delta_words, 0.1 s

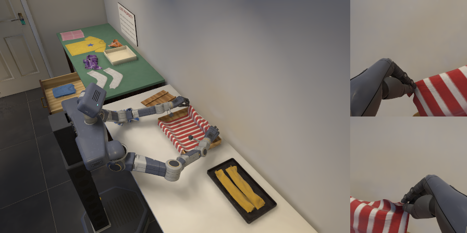R 260 1216 1251, 24 51 83, 52 -79 33, 0, tips 14 41 125, 23 49 125, 4 48 126, -13 47 122, -28 49 110. L 103 1218 1519, 70 62 36, -55 79 -28, 0, tips 14 -44 125, 23 -47 124, 3 -55 127, -13 -47 122, -27 -48 109. Base. Camera 2159, 0 66 75, 100 0 0

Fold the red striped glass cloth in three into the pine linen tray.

R right 3 down 3 away 2 tipaway 0t502519493i496491496m501494497r500501500l500500500 L right 3 down 2 away 1 tipaway 0t503479492i497509497m501510495r500500500l500500500 B526500500
